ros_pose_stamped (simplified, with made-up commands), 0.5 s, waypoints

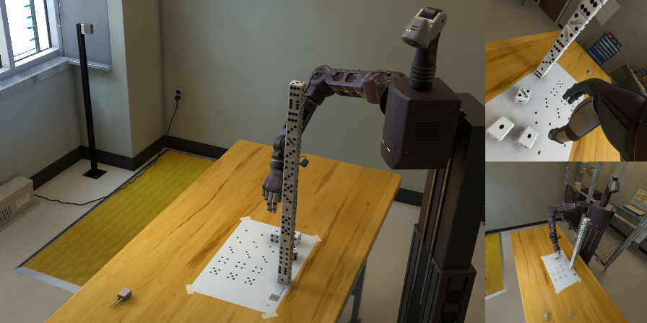R 396 -214 163, 0 0 -100, 45 89 0, 57, tips 13 5 104, 20 74 105, 5 74 105, -8 34 55, -18 33 50. Base. Camera 661 1537 1261, -7 -88 -47, -100 7 2
pose: {position: {x: 0.3962, y: -0.2136, z: 0.1628}, orientation: {x: 0.230, y: 0.973, z: 0.000, w: 0.000}}
gripper: {position: 0.0566}
thumb: {thumb_x: 0.0129, thumb_y: 0.0048, thumb_z: 0.1044}
index: {index_x: 0.0202, index_y: 0.0742, index_z: 0.1054}
middle: {middle_x: 0.0054, middle_y: 0.0740, middle_z: 0.1053}
ring: {ring_x: -0.0080, ring_y: 0.0343, ring_z: 0.0550}
little: {little_x: -0.0180, little_y: 0.0331, little_z: 0.0501}
base: {forward: 0.0000, left: 0.0000, turn_left: 0.000}

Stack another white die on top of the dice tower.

pose: {position: {x: 0.3846, y: -0.2375, z: 0.0588}, orientation: {x: 0.230, y: 0.973, z: 0.001, w: 0.000}}
gripper: {position: 0.0568}
thumb: {thumb_x: 0.0130, thumb_y: 0.0051, thumb_z: 0.1045}
index: {index_x: 0.0203, index_y: 0.0745, index_z: 0.1054}
ring: {ring_x: -0.0081, ring_y: 0.0342, ring_z: 0.0543}
little: {little_x: -0.0179, little_y: 0.0331, little_z: 0.0501}
